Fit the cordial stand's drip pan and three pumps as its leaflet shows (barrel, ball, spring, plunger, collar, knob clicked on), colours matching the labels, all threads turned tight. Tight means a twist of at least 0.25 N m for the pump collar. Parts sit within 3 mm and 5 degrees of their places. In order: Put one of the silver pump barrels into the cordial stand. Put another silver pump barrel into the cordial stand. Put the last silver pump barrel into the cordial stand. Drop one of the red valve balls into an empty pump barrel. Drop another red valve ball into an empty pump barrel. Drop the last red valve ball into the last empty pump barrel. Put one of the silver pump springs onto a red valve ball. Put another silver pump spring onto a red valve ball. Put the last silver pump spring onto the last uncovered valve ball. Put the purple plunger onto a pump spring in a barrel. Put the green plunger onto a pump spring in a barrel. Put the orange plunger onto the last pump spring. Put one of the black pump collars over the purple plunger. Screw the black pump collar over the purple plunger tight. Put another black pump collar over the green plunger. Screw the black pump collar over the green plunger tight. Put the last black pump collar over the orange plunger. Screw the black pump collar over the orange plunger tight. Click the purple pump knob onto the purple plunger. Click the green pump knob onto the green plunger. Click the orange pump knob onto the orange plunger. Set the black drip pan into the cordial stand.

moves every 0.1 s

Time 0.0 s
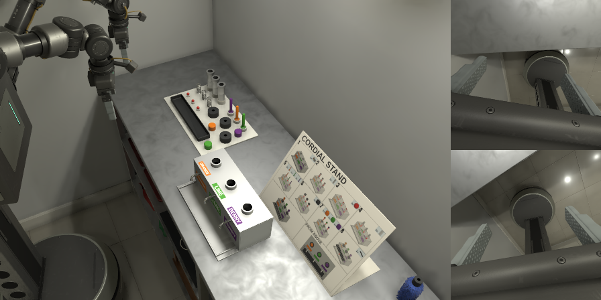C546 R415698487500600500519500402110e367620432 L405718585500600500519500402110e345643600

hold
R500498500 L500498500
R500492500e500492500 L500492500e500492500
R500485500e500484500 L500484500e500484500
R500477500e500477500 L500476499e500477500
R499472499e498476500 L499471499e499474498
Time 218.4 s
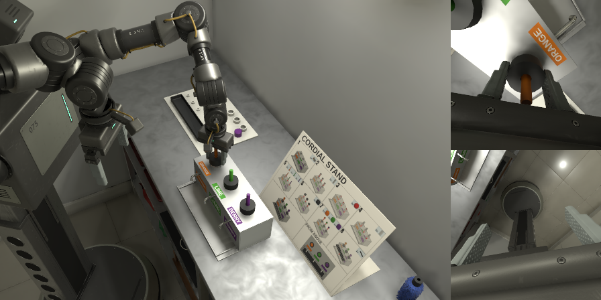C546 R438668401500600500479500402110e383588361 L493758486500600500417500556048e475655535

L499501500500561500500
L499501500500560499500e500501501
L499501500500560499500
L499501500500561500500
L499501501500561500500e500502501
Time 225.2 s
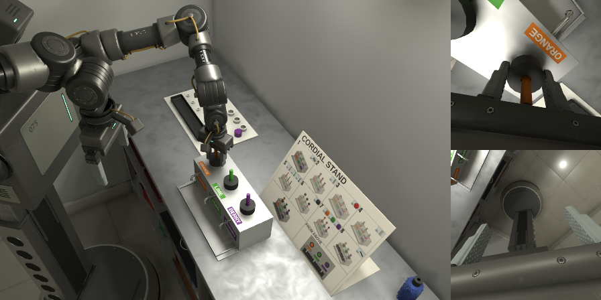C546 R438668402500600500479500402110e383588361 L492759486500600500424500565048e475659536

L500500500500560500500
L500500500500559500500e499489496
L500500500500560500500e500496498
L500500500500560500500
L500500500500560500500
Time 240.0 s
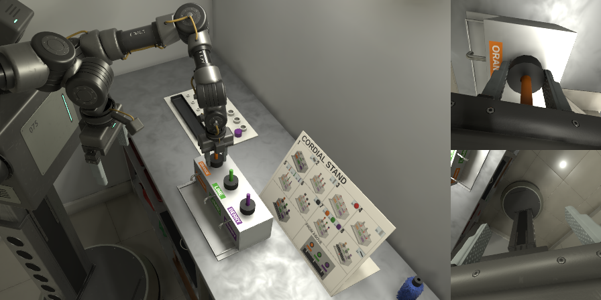C546 R438668402500600500479500402110e383588361 L492760486500600500596500527048e475657534

L500500500500563500500
L500500500500563500500e500501501
L500500500500564500500e500501501
L500500500500563500500
L500500500500559500500
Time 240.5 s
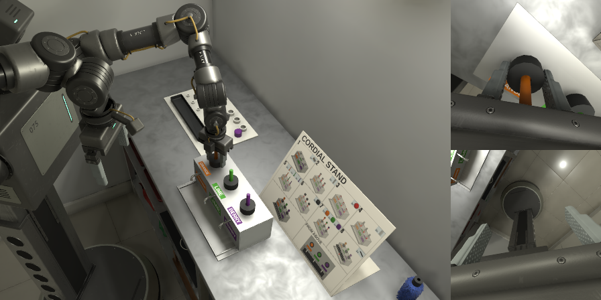C546 R438668402500600500479500402110e383588361 L493760486500600500573500431048e475657534

L500500500500541500500
hold
hold
hold
hold
L500499500500502500512
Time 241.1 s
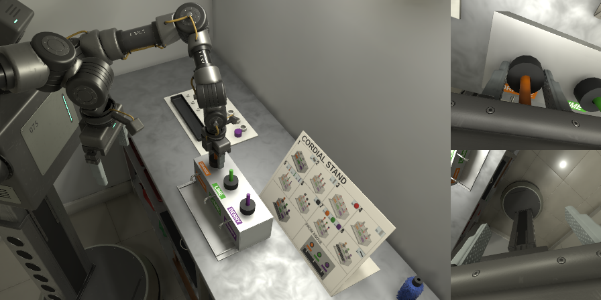C546 R438668402500600500479500402110e383588361 L493760486500600500555500416048e475656533

hold
hold
hold
L499500500
hold
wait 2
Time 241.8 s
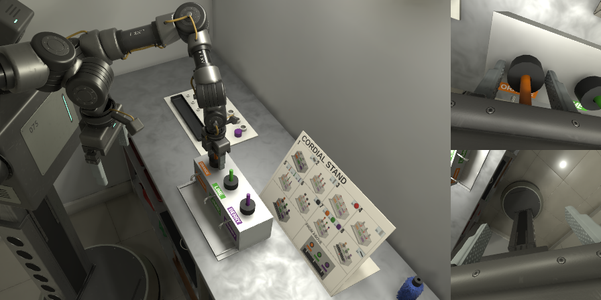C546 R438668402500600500479500402110e383588361 L493760486500600500553500415060e475656533

L500500500500477500500
L500500500500454500500
L500500500500439500500
L500500500500437500500e501510504
L500500500500436500500
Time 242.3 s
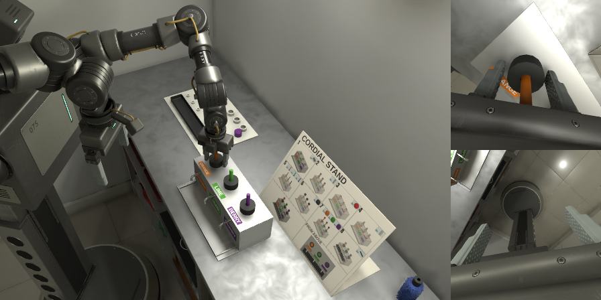C546 R438668402500600500478500402110e383588361 L493760486500600500595500467060e475659535

L500500500500437500500
L500501500500437500500
L500498500500440500500e500507503
L500489500500460500500
L500477500500482499500
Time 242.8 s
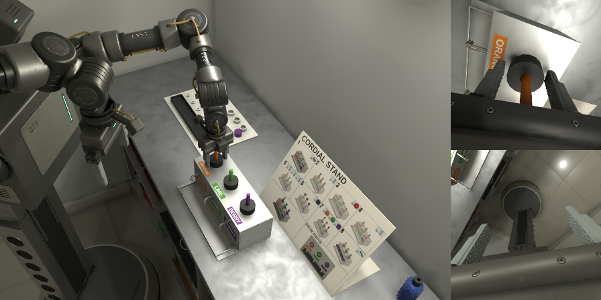C546 R438668402500600500479500402110e383588361 L493759486500600500582500558060e475663538

L500464500
L499457501500499500500
L501456503500498500500
L502462508500495501500e490468506
L506474518500490501500e489472510
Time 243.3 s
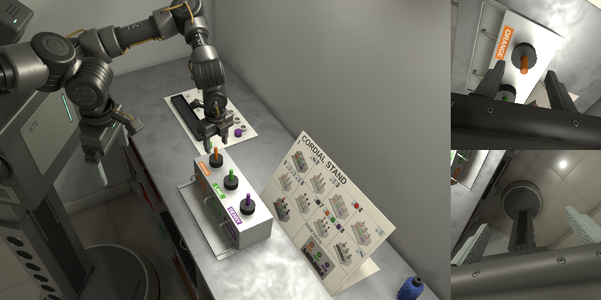C546 R438668401500600500479500402110e383588361 L493741487500600500578500563060e472651541

L508487526500485500500
L510500533500481500500
L511507536500479500500
L512512538500479500500
L512515537501478500484
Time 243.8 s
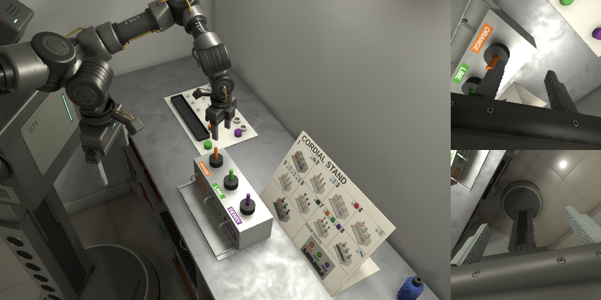C546 R438668402500600500479500402110e383588361 L498740502500600499556501583060e468649551

L511518537501478500500
L511519536500478500500
L511521537500479500500
L512522537500479500500
L512524537500478500500
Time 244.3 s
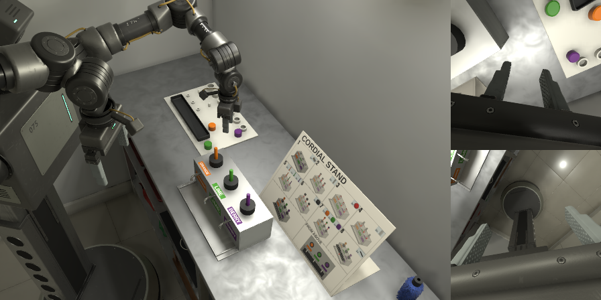C546 R438668402500600500479500402110e383588361 L503749519500600500523500597044e465657561

L512524537500478499500e495514513
L511525536501478499500
L511526536501478499500
L511528536500478500500
L512530537500478500500
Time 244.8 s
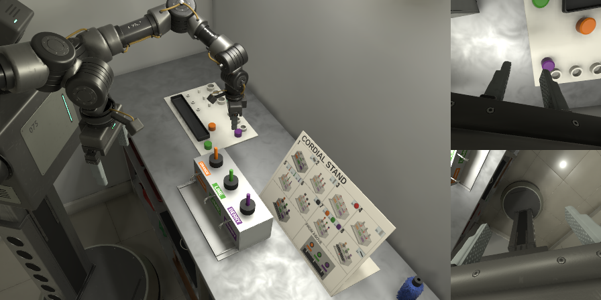C546 R438668401500600500479500402110e383588361 L509762537500600500487500599044e463665567

L512532537500479500500
L511533534500480499500
L508531527500484499500
L505525518500489499500
L502515509
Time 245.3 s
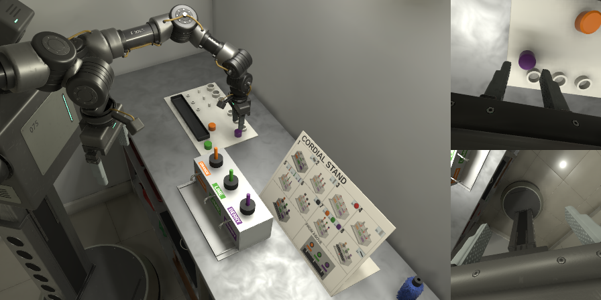C546 R438668402500600500479500402110e383588361 L514776551500600499459500591044e463676568

hold
L500500500501500500500
hold
hold
L500510499
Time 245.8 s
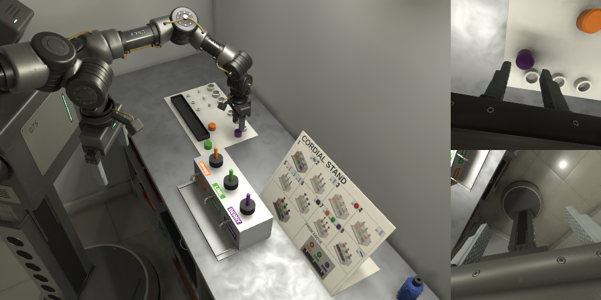C546 R438668402500600500479500402110e383588361 L514778552500600500457500590044e463677568

L500520499
L500527499
L501525499
L500519499
L500512500
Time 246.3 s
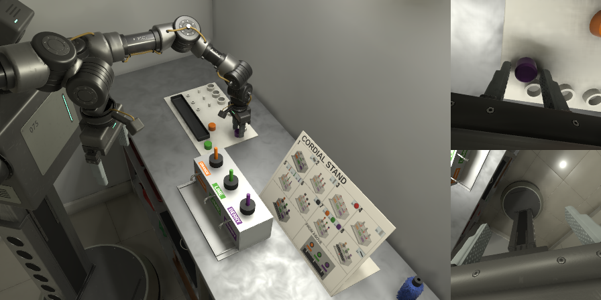C546 R438668402500600500479500402110e383588361 L514788551500600500458500591044e465683565

L500505500
L500502500
hold
L500500500500500500474
hold
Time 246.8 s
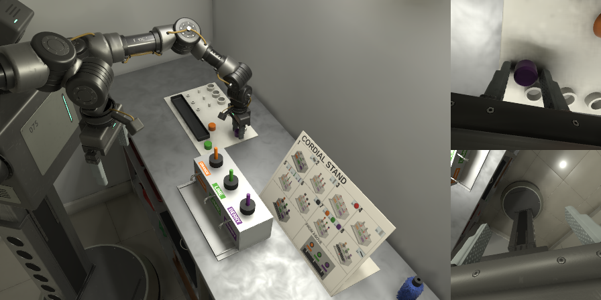C546 R438668402500600500479500402110e383588361 L514789552500600500458500591043e465684564

hold
hold
hold
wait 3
L499489500
L499477499
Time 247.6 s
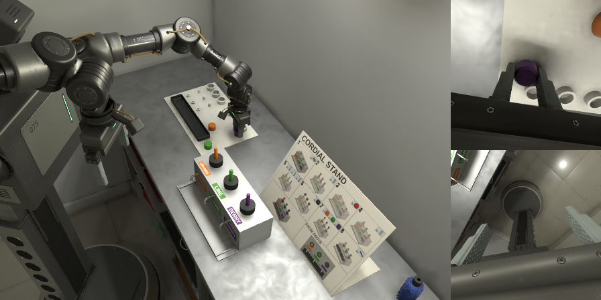C546 R438668402500600500479500402110e383588361 L514787552500600500458500591031e465684565

L500466493500499500500
L499463484500497500500e500476503
L499461469500494500500e503476497
L499461458500492500500e506476489
Re500499501 L500463449500490501500
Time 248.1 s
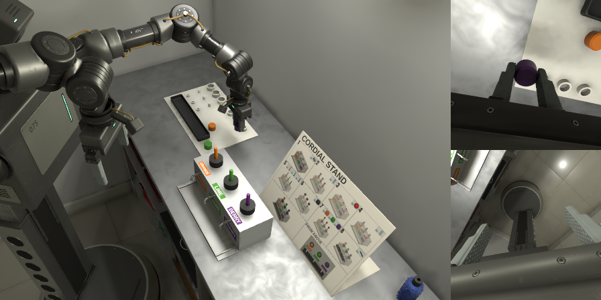C546 R438668402500600500478500402110e383588361 L514769539501600500450500587031e465673566

L500466446500490501500
L500470444500489501500
L500470445500489500500
L499472444500489500500e514479465
L499473443500489500500e513476462
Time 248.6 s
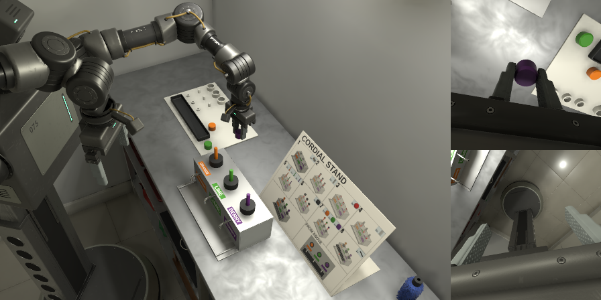C546 R438668402500600500478500402110e383588361 L513755513500600500435500576031e471666553

L499473442499489500500e512478460
L499475441499489501500e511482457
L499476441500489500500e509481454
L500477441500489500500e508482449
L499479441500489500500e504481449
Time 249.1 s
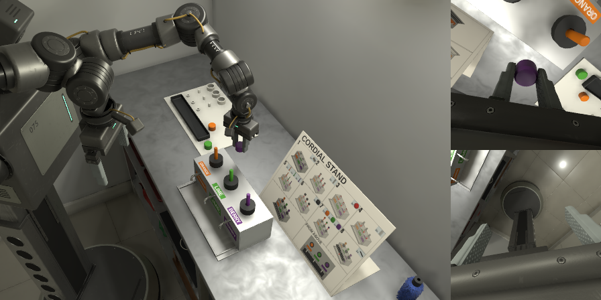C546 R438668402500600500479500402110e383588361 L513744485500600500422500563031e475656532

L500479440499488500500e502483448
L499481440500488500500
L499482440500488500500e497490443
L499485439500488500500e494492440
L500487439500489499500e491496438
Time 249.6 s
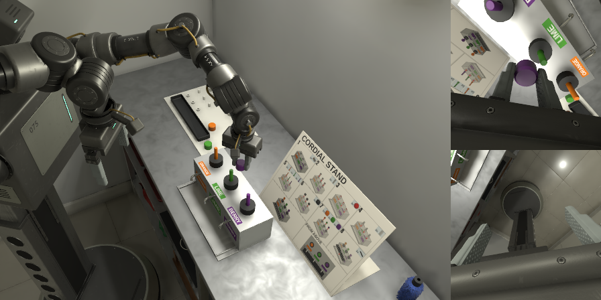C546 R438668402500600500478500402110e383588361 L513735457500600500411500546031e475650505

L500492440500489499500e489504438
L499498444500489500500e486510439
L500506459499492500500
L500512474499495500500
L500511490
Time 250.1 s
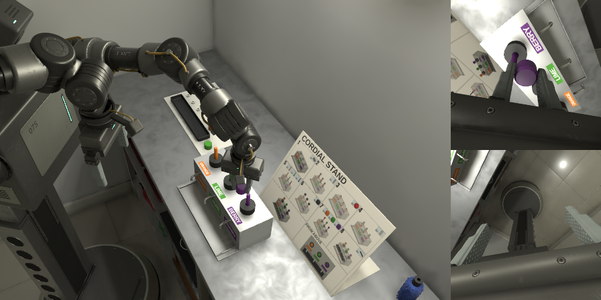C546 R438668401500600500478500402110e383588361 L512737436500600500406500534031e470654481

hold
hold
hold
hold
hold
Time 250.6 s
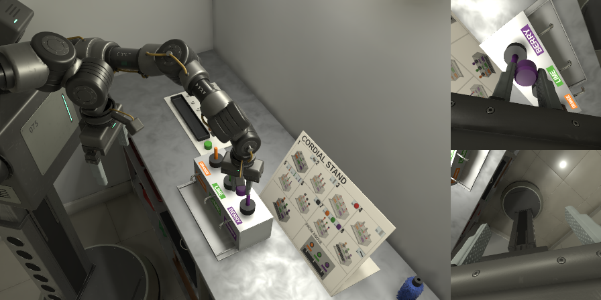C546 R438668401500600500479500402110e383588361 L512737436500600500406500534031e470655480

hold
hold
hold
hold
L500500500
L501500500
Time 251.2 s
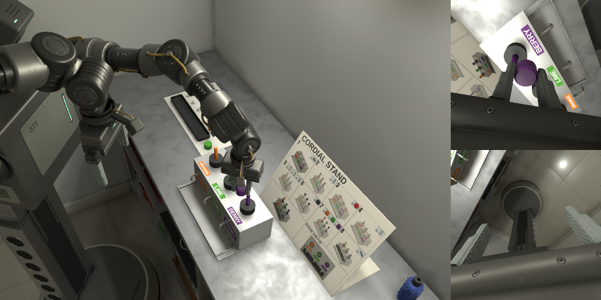C546 R438668401500600500479500402110e383588361 L512737436500600500406500534031e470655480

L505502501
L511504503
L514506504
L515505503
L510505502
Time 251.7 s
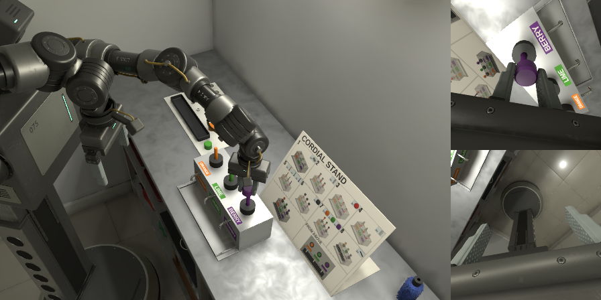C546 R438668402500600500479500402110e383588361 L518739437500600499406500534031e469658476

L504505501501500499500
L500506501
L500505500
L500505500
L500505500
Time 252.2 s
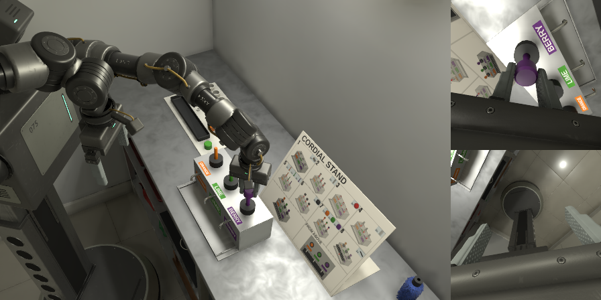C546 R438668402500600500479500402110e383588361 L518742437500600500406500534031e468661475

hold
hold
L500500500
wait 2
L500504500
L500507500
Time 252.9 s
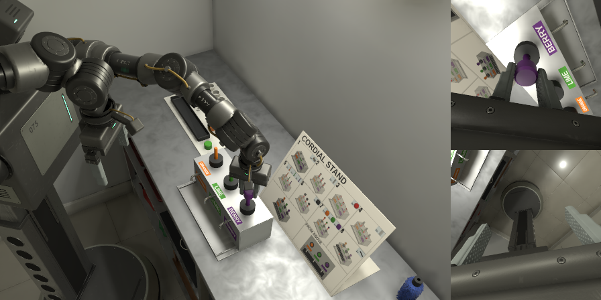C546 R438668401500600500479500402110e383588361 L518743437500600500406500534031e468661475

L500509500
L500507500
L500509500
L500511500
L500512500500500501500
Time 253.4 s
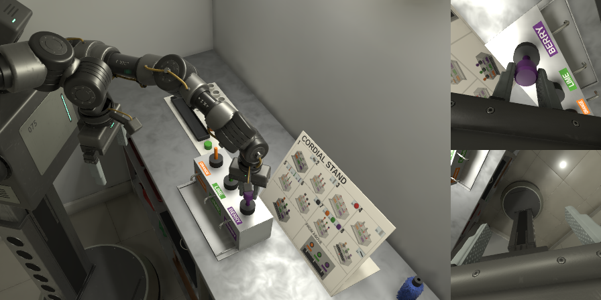C546 R437668402500600500479500402110e383588361 L518744437501600500406501534031e469663475

L501510500
L501505501
L501498500
L501493500
L500487500
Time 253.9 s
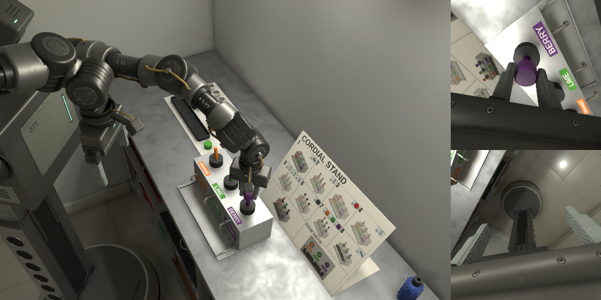C546 R438668401500600500479500402110e383588361 L518744437500600500406500534031e468662475

L499486501
L499489501
hold
L501496501
hold
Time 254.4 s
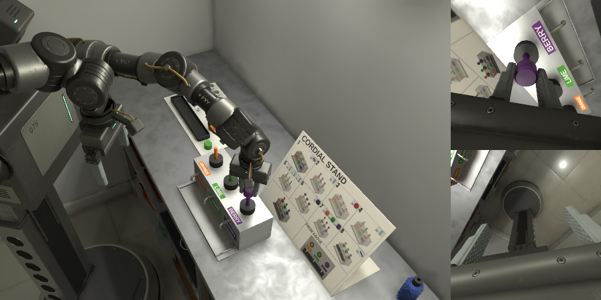C546 R438668401500600500478500402110e383588361 L518741437499600500406499534031e468660475

hold
hold
L500501500
L500505500
L500509500
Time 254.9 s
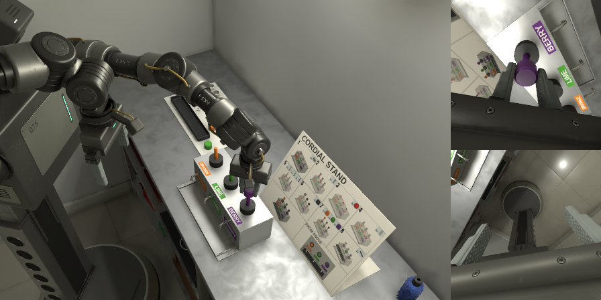C546 R438668402500600500478500402110e383588361 L518741437500600500406500534031e468661475

L499512500500500500513
hold
L500505500
hold
hold
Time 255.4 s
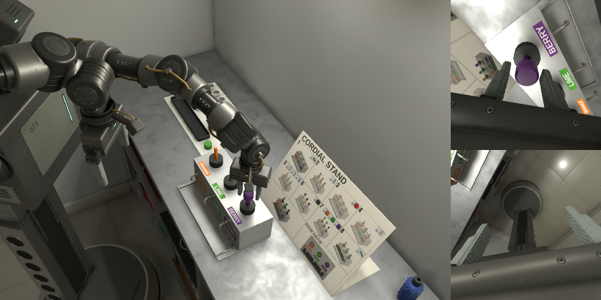C546 R438668402500600500479500402110e383588361 L518745437500600500406500534044e469663475

hold
hold
hold
L500489500
L499478501
L498469504500499500500
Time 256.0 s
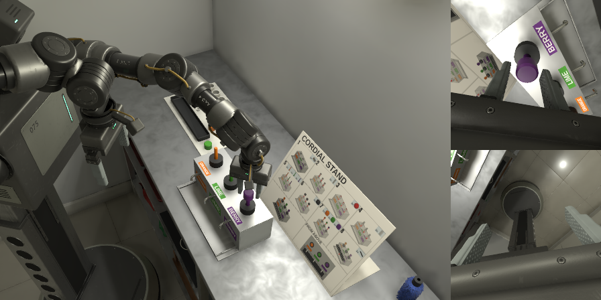C546 R438668401500600500479500402110e383588361 L518741437500600500406500534044e468660475

L495470511500496500500
L491475525500492500500e509468541
L486481540500487500500e513467562
L482490553500484500500e512471573
L480496558500482500500e509482574
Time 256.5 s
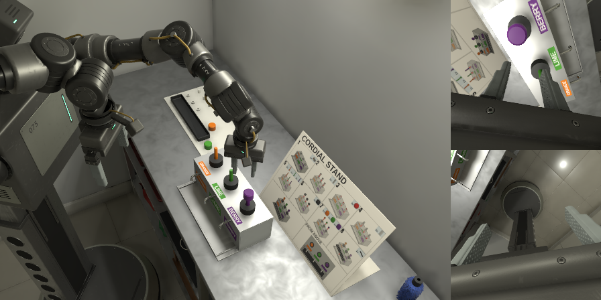C546 R438668401500600500478500402110e383588361 L513730450501600500402501520044e472647496

L478503559500481501500e505490573
L478506558500480501500
L478510557500480501500
L479512557500481501500
L479515558500482501500
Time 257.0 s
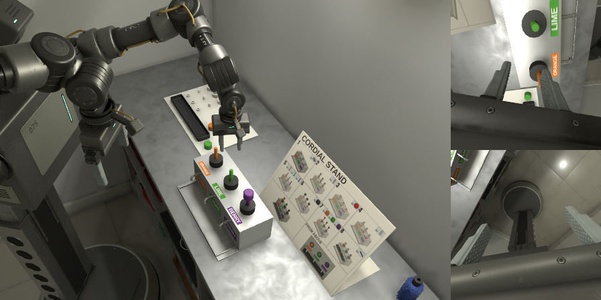C546 R438668401500600500478500402110e383588361 L504733478500600500401500488044e473646528

L479516557500482500500
L479519556500482500500
L480521554500482501500e485513552
L481524553500482501500
L481526552500483501500
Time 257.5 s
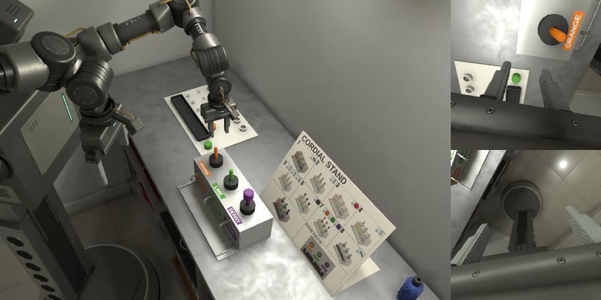C546 R438668402500600500479500402110e383588361 L494743505500600500409500459044e467653555

L481530551500483500500
L482533549501484500500
L483538545501485500500
L485542541500487500500
L488548533500489500500
